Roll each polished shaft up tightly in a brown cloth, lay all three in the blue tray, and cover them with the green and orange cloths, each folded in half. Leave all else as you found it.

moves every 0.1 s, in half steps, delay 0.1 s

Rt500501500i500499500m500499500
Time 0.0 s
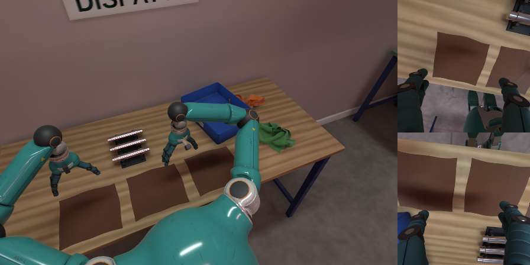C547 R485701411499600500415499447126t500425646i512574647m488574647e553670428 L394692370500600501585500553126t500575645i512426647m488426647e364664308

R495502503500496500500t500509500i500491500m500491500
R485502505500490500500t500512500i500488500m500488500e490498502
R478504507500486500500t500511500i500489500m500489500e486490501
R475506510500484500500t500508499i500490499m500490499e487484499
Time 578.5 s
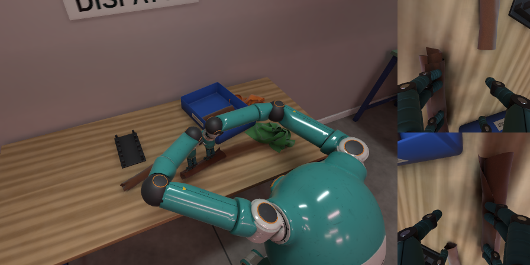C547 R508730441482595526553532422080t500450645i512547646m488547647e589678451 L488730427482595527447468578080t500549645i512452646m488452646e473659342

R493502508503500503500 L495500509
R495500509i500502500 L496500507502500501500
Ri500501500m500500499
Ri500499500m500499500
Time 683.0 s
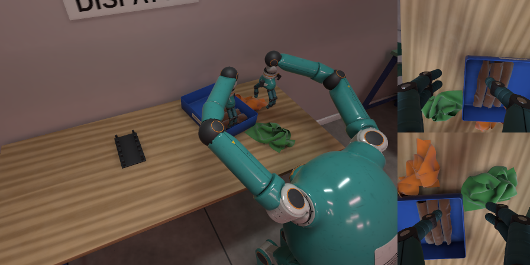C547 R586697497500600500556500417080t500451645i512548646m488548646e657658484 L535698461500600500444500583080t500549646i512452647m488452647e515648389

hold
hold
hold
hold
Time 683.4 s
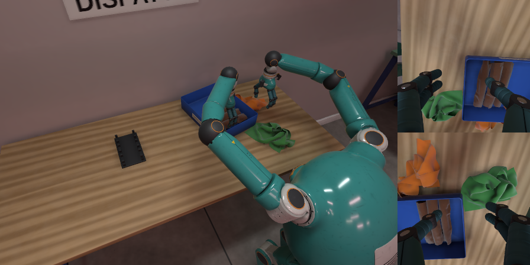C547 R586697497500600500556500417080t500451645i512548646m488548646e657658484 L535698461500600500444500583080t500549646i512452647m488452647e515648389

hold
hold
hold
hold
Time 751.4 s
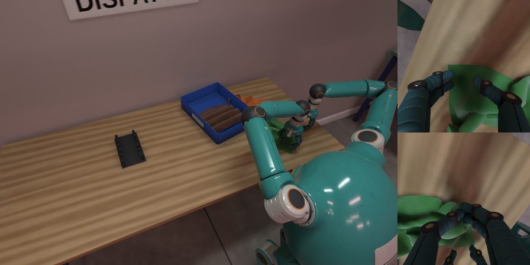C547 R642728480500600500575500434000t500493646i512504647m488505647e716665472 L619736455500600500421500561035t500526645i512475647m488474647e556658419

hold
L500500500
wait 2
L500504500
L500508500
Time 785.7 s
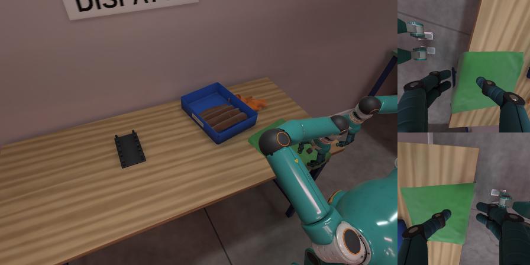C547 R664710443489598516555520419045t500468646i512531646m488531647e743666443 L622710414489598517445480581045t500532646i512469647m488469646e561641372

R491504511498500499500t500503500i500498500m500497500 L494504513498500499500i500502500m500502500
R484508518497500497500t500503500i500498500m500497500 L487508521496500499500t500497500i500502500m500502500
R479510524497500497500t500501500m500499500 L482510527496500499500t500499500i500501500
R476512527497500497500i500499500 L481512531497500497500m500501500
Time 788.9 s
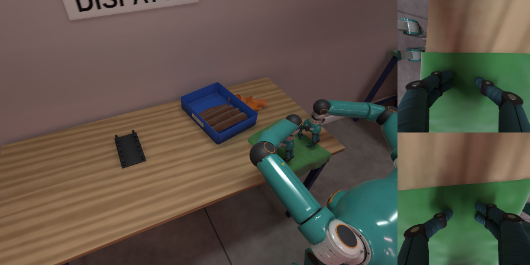C547 R646740466500600500556500417040t500471645i512528646m488528646e720687456 L606741439500600500444500583039t500529646i512472646m488472646e560668382

R500506500
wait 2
Rt500505500i500496500m500496500 Lt500495500i500504501m500504501
hold
Lt500495500i500505500m500505500
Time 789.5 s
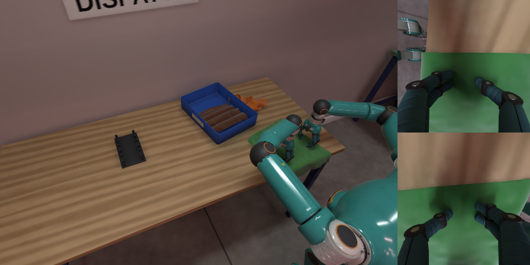C547 R646740466500600500556500417038t500472645i512527646m488527646e719688456 L607741439500600500444500583038t500529646i512473646m488473646e560668382

Rt500505500i500496500m500496500 L499506502t500495500i500506500m500506500
Rt500505500i500496500 Lt500495500i500506500m500506500
Rm500496500 Lt500495500
Rt500505500i500496501m500496501 Lt500495500i500505500m500505500
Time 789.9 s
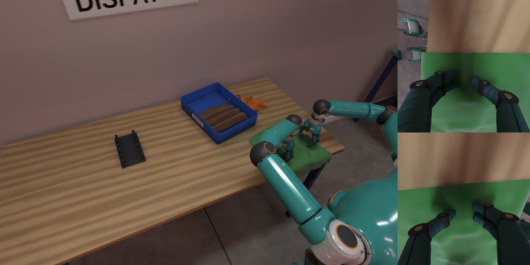C547 R646740466500600500556500417027t500478645i512522646m488523646e719688456 L607741439500600500444500583025t500521646i512479647m488479647e560668382

Rt500505500i500496501 Lt500495500i500505500m500505500
Rt500505500i500496500m500496500 Lt500495500i500505500m500505500
Rt500505500i500495500m500495500 Lt500494500i500505500m500505500
Rt500505500i500495500m500495500 Lt500494500i500505500m500505500
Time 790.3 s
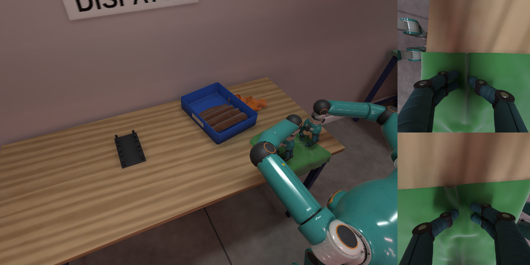C547 R646740466500600500556500417020t500483645i512519647m488520646e719687456 L607741439500600500444500583016t500517646i512484646m488484647e560668382

Rt500505500 Lt500494500i500505500m500505500
Rt500505500i500495500m500496500 Lt500494500i500505500m500505500
Rt500505500i500495500m500496500 Lt500494500i500505500m500505500
Rt500505500m500496500 Lt500494499i500505500m500505500
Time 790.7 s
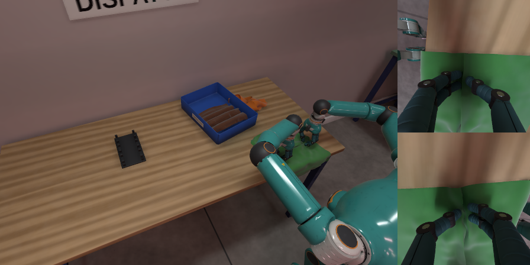C547 R646740466500600500556500417010t500488646i512514646m488515646e719687456 L606741439500600501444499583005t500511646i512489647m488489647e560668382

Rt500505500i500495500m500496501 Lt500493499i500505500m500505500
Rt500505499i500495500m500496500 Lt500493499i500505500m500506500
Rt500506500m500496500 Lt500498499i500506500
Rt500506500i500495500m500495500 Li500507499m500502499
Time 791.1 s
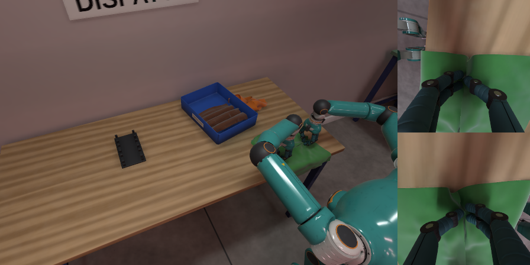C547 R646740466500600501556501417001t500492646i512510647m488511647e720687456 L606741439500600501444499583000t500508647i512493648m488492648e560668382

Rt500501499i500499500m500495500 Lt500495498i500503499m500504499
Rm500494499 Lt500490496i500504497m500506497
Rm500493499 Lt500487495i500506497m500508497
Rm500494499 Lt500486494i500508496m500509496
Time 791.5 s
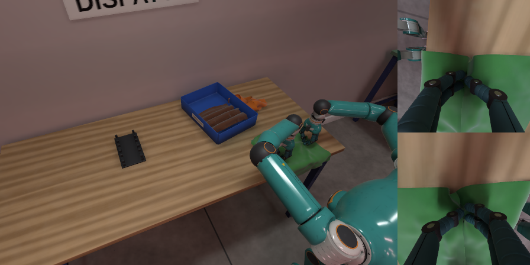C547 R646740466500600501556501417000t500492646i512509647m488508647e720687456 L607741439500600501444499583000t500508647i512495647m488493647e560668382

Rt500504498i500497499m500498499
Rt500508497i500495498m500496498 Lt500488495
Rt500511495i500492497m500494497 Li500507497
Rt500511495
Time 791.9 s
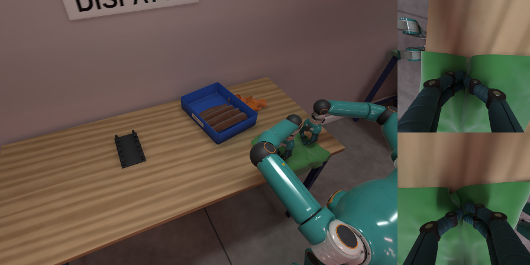C547 R646740466500600500556501417000t500491646i512509647m488507647e720687456 L606741439500600501444499583000t500507646i512495647m488494647e560668382

hold
hold
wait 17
R500502500 L500502497
R500496500 L500496497
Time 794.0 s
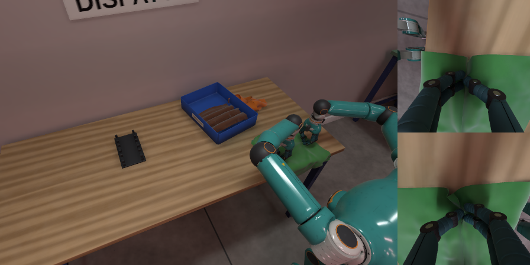C547 R646740466500600500556500417000t500492646i512508647m488507647e719687456 L606741439500600501444499583000t500507646i512495647m488494647e560668382

R502488501 L500488500
R502480501 L500478500
R500474500 L500472500
R500470500 L500470500
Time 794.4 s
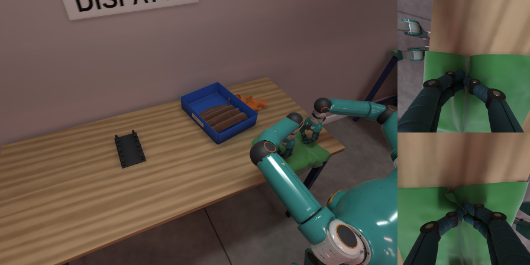C547 R646736466500600500556500417000t500492646i512508647m488507647e719686456 L607737439500600500444500583000t500506646i512494647m488494647e560665381

R499470502 L500470500
R502472501 L500470500
R500474500 L500474500
R500476500 L500478500
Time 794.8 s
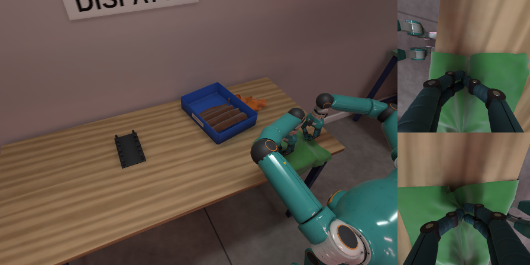C547 R646730466500600500556500417000t500492646i512508647m488507647e719683456 L607731439500600500444500583000t500506646i512494647m488494647e560662381

R500482500 L500482500
R499488502 L500488500
R499494502 L500494500
hold
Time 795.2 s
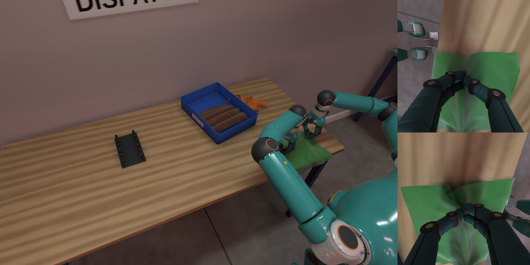C547 R646727466500600500556500417000t500492646i512508647m488507647e718682456 L607728439500600500444500583000t500506646i512494647m488494647e560661380

hold
hold
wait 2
R500496500 L500496500
R502490501 L500490500
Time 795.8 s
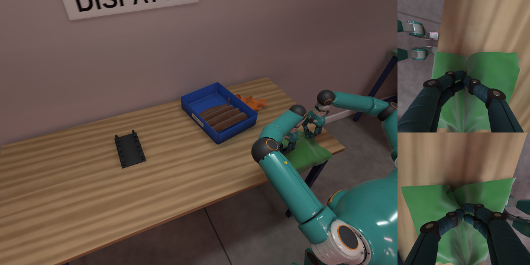C547 R646727466500600500556500417000t500492646i512508647m488507647e718682456 L606728439500600500444500583000t500506646i512494647m488494647e560661380

R502484501 L500484500
R500482500 L500484500
R500480500 L499480502
R500478500 L499478502
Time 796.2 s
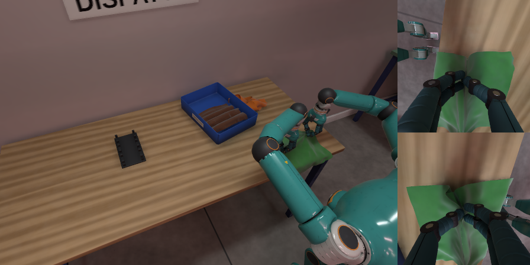C547 R646723466500600500556500417000t500492646i512508647m488507647e718681456 L607724439500600500444500583000t500506646i512494647m488494647e560659380

R500476500e497482500 L500476500
R500474500 L500474500502500501500
R499472502502500501500 L498472499
R499470502 L500470500
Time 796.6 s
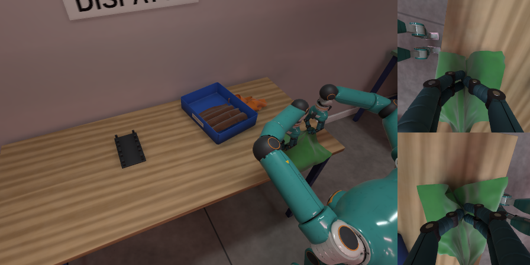C547 R646718466500600500556500417000t500492646i512508647m488507647e718677456 L606719439499600501444499583000t500506646i512494647m488494647e561656379

R499468502e496478499 L499468502
R499468502e497468497 L499468502
R499466502e497472497 L499466502502500501500
R500466503502502501500e500480497 L499466502
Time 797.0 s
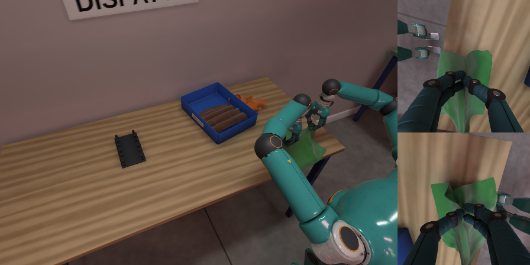C547 R645711466499600501556501417000t500492646i512508647m488507647e717672456 L606712439499600501444499583000t500506646i512494647m488494647e562653378

R500464503e497478497 L499462502
R499464502e495468496 L499464502
R497462503503500500500e495470496 L499464502502500501500
R497460503e495472496 L499462502
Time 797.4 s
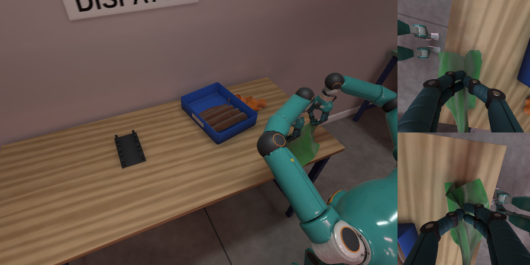C547 R645703467499600502556502417000t500492646i512508647m488507647e716666455 L606704440498600502444498583000t500506646i512494647m488494647e563649378

R496462502e495472496 L497460503502500501500
R495462503502500501500e494472495 L496460502e505488497
R490464502e491472495 L493464502502500501500e507480492
R489464501503500503500e490470494 L489464501503500503500
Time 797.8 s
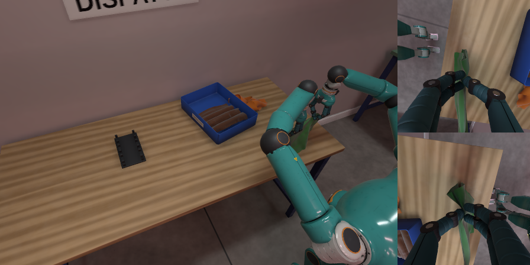C547 R644695467498600503556504417000t500492646i512508647m488507647e715660454 L605696440498600503444496583000t500506646i512494647m488494647e564645377

R486460501e487470494 L489458501
R486464501504500501500e486476495 L489464501503500500500
R483464501e484474494 L486464504504500501500
R483466501502500501500e485472492 L485466502503500503500
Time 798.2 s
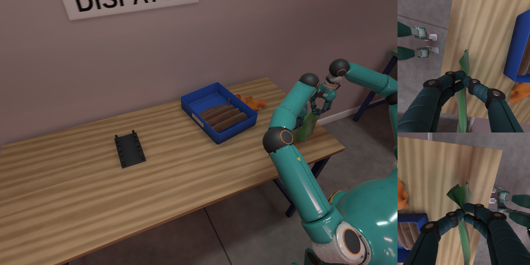C547 R641686467496600506556507417000t500492646i512508646m488507647e711654453 L603687441497600505444494583000t500506646i512494647m488494647e565641374

R483468501503500503500e483480495 L485468502503500503500
R485468502e484478494 L486466504
R485470505503500503500e485476492 L486470504503500503500
R483472504503500503500e484480494 L486472504
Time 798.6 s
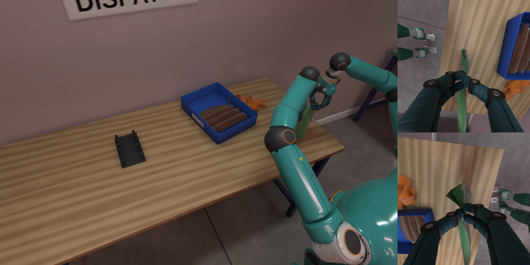C547 R638679468495600507556509417000t500492646i512508646m488507647e708649451 L599680441495600507444491582000t500506646i512494647m488494647e566638373

R482474503504500501500e483486495 L483472504503500503500
R482476505504500501500e480486496 L483476507503500503500
R482478505503500503500e483486495 L483478507
R483478504e484484494 L485480505502500501500
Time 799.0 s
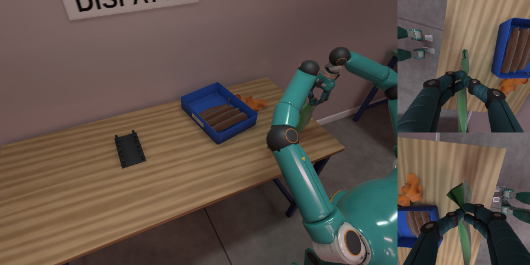C547 R634674469494599510556512418000t500492646i512508646m488507647e704646450 L596674443493599510444488582000t500506646i512494647m488494647e567636372

R486480504502500501500e485482492 L486480504503500503500
R486484504504500501500e485482492 L486482504
R486486504 L488484505502500501500
R486486504 L489486506502500501500
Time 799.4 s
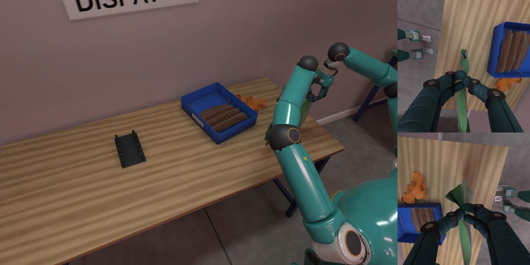C547 R630670470493599512556514418000t500492646i512508646m488507647e701642449 L593670443492599511444487582000t500506646i512494647m488494647e568635372

R489488504502500501500 L490490505502500501500
R492490503 L492492503
hold
L500498500
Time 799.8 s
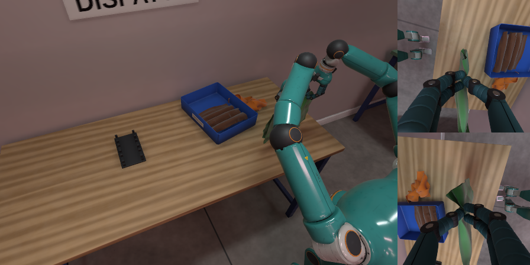C547 R628667470492599512555515418000t500492646i512508646m488507647e699642448 L591668444492599512444486582000t500506646i512494647m488494647e568635372

R500500500
hold
hold
hold
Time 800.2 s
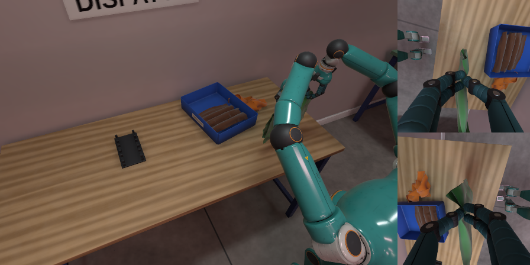C547 R628667470492599513555515418000t500492646i512508646m488507647e699642448 L591668444492599512444486582000t500506646i512494647m488494647e568635372

hold
hold
hold
hold
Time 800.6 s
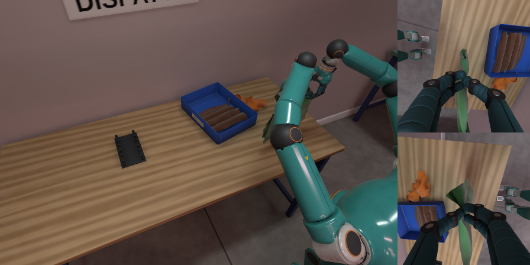C547 R628667470492599513555515418000t500492646i512508646m488507647e699642448 L591668444492599512444486582000t500506646i512494647m488494647e568635372

hold
hold
hold
hold
